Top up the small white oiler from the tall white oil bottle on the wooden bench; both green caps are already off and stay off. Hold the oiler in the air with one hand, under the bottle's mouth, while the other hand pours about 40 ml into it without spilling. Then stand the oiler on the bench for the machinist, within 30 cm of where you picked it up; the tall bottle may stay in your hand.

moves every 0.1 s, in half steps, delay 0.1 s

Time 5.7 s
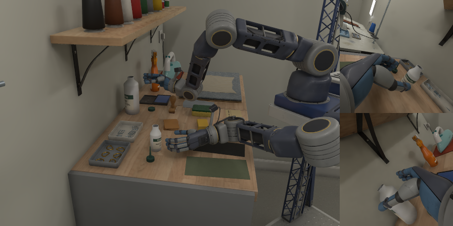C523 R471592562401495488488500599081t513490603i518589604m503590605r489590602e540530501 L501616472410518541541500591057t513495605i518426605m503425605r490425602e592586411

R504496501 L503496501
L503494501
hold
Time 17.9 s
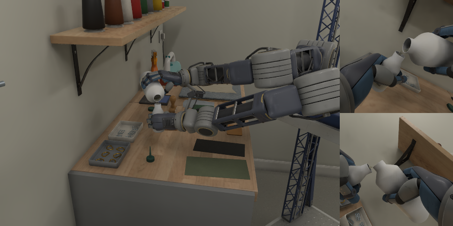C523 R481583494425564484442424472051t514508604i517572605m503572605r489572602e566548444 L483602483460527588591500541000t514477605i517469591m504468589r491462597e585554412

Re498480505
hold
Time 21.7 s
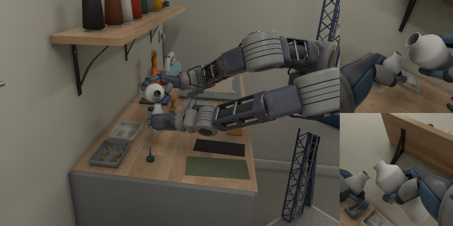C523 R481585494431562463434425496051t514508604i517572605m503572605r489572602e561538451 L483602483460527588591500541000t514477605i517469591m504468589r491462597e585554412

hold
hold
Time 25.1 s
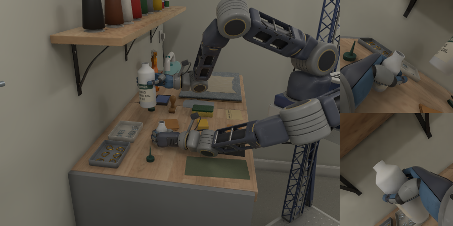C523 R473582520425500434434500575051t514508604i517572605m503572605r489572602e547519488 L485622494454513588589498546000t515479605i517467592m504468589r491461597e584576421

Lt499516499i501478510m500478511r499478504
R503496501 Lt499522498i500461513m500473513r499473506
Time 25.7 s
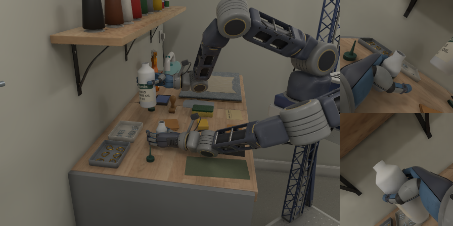C523 R473581520425500434434500575051t514508604i517572605m503572605r489572602e547519488 L485622494454513588589498546056t513499604i518427605m504434604r490429602e584577421

hold
Lt499499500r500499500
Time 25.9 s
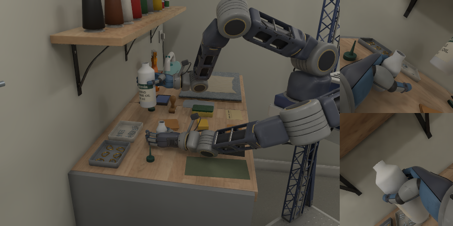C523 R473581520425500434434500575051t514508604i517572605m503572605r489572602e547519488 L485622494454513588589498546058t514497604i518426605m503427605r490426602e584577421

Lt498499500
L504496499i500499500
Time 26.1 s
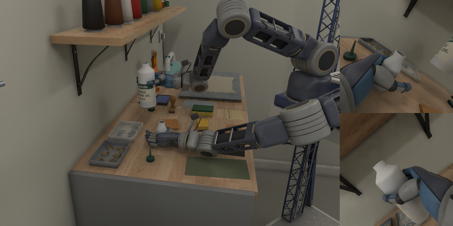C523 R473581520425500434434500575051t514508604i517572605m503572605r489572602e547519488 L485622494454513588589498546058t514497604i518426605m503426605r490426602e584577421

L511492488e509498482
L521486474e515492465
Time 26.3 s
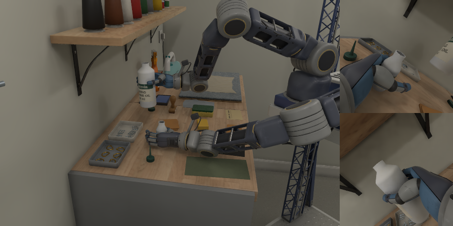C523 R473581520425500434434500575051t514508604i517572605m503572605r489572602e547519488 L486622494454513588589498546058t513496604i518426605m503426605r490425602e584577420

L529474461e519478451
L534464450e526468440
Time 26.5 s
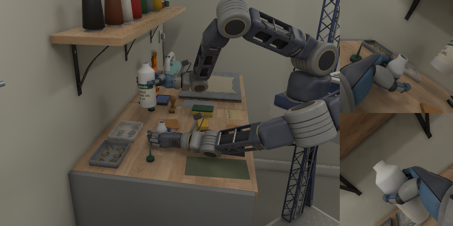C523 R473581520425500434434500575051t514508604i517572605m503572605r489572602e547519488 L488620490454513588589498546058t513496604i518425605m503426605r490425602e586576417

L533456448e527462442
L530452452e525458449
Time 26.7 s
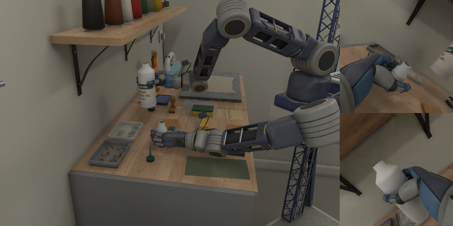C523 R473581520425500434434500575051t514508604i517572605m503572605r489572602e547519488 L492616484454513588588498547058t513496604i518425605m503426605r490425602e588572410

L524456460e524462458
L521462468e519468468
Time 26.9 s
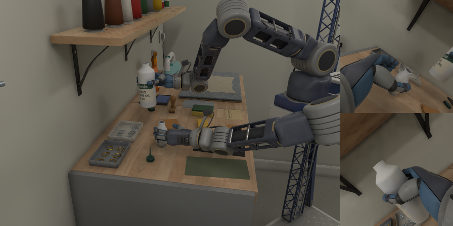C523 R473581520425500434434500575051t514508604i517572605m503572605r489572602e547519488 L495611479454513588588498547058t513496604i518425605m503426605r490425602e591567404

L516468478e517476475
R503498501 L510476486e513486483
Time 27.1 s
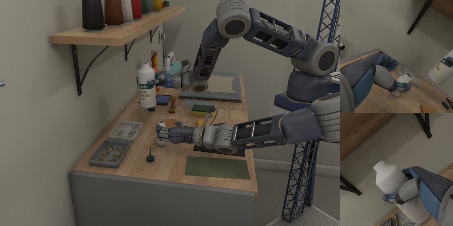C523 R473582520425500434434500575051t514508604i517572605m503572605r489572602e547519488 L497607476454513588589498547058t513496604i518425605m503426605r490425602e593563401

L506486494
hold
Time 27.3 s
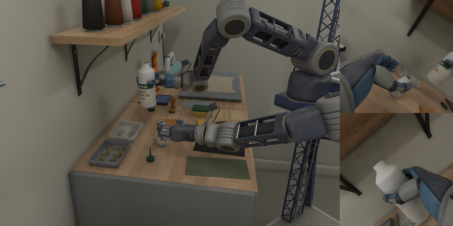C523 R473581520425500434434500575051t514508604i517572605m503572605r489572602e547519488 L497605474454513588589498546058t513496604i518425605m503426605r490425602e595561399

hold
hold
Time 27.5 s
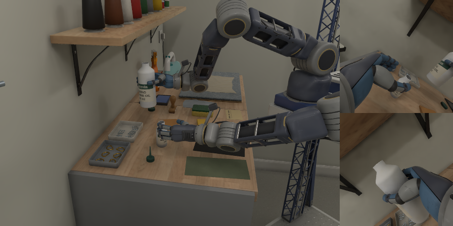C523 R473581520425500434434500575051t514508604i517572605m503572605r489572602e546519488 L497605474454513588589498546058t513496604i518425605m503426605r490425602e595561398

hold
hold
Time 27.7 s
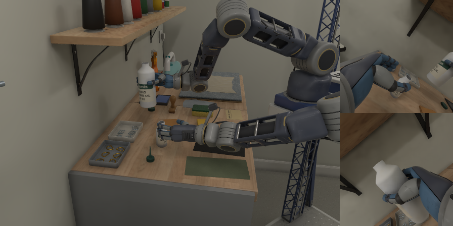C523 R473581520425500434434500575051t514508604i517572605m503572605r489572602e546519488 L497605474454513588589498546058t513496604i518425605m503426605r490425602e595561398

hold
hold
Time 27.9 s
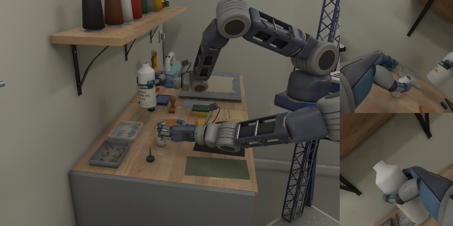C523 R473581520425500434434500575051t514508604i517572605m503572605r489572602e546519488 L497605474454513588589498546058t513496604i518425605m503426605r490425602e595561398

hold
hold
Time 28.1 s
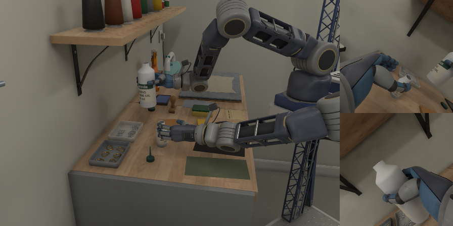C523 R473581520425500434434500575051t514508604i517572605m503572605r489572602e546519488 L497605474454513588589498546058t513496604i518425605m503426605r490425602e595561398

hold
hold
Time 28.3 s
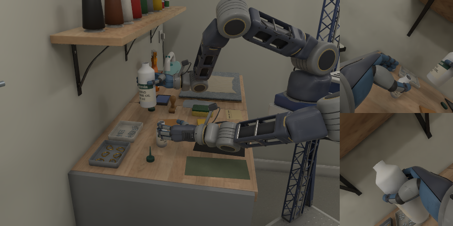C523 R473581520425500434434500575051t514508604i517572605m503572605r489572602e546519488 L497605474454513588589498546058t513496604i518425605m503426605r490425602e595561398

hold
hold
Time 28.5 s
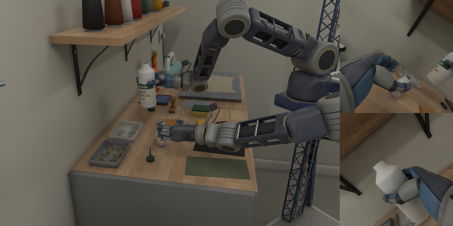C523 R473581520425500434434500575051t514508604i517572605m503572605r489572602e546519488 L497605474454513588589498546058t513496604i518425605m503426605r490425602e595561398

hold
hold
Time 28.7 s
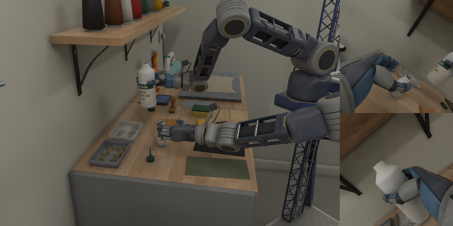C523 R473581520425500434434500575051t514508604i517572605m503572605r489572602e546519488 L497605474454513588589498546058t513496604i518425605m503426605r490425602e595561398

hold
hold
hold
hold
hold
hold
hold
hold
hold
hold
hold
hold
hold
hold
hold
hold
hold
hold
hold
hold
hold
hold
hold
hold
hold
hold
hold
hold
hold
hold
hold
hold
hold
Rt503537490m500486498
hold
hold
hold
hold
hold
hold
hold
hold
hold
hold
hold
Rt501537490i500476496m501487497r500495500
hold
hold
hold
hold
hold
hold
hold
hold
hold
hold
hold
hold
Rt500537490
hold
hold
hold
hold
hold
hold
hold
hold
hold
hold
hold
hold
hold
hold
hold
hold
hold
hold
hold
hold
hold
Rt503537490i500477497
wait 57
done
